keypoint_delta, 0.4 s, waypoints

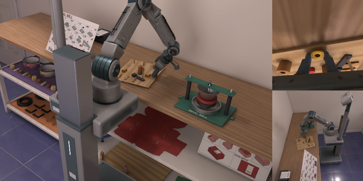R 152 894 1624, -40 89 23, -50 -1 -86, 32. Base. Camera 929, 2 53 85, 100 -4 0

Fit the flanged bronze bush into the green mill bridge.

R523441474484500472516500527 B500500500
